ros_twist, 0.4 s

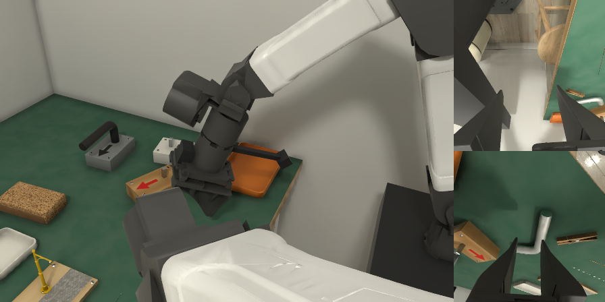R 444 -241 65, 34 14 -93, -55 83 -8, 33. L 285 49 111, -5 -51 -86, 99 5 -9, 75. Camera 207 265 557, 32 -77 -56, -91 -40 4

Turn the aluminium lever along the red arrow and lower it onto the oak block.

right_twist: {linear: {x: 0.028, y: 0.081, z: -0.045}, angular: {x: -0.05, y: 0.02, z: 0.05}}
right_gripper: {position: 0.033}
left_twist: {linear: {x: 0.000, y: 0.000, z: 0.000}, angular: {x: 0.00, y: 0.00, z: 0.00}}
left_gripper: {position: 0.075}
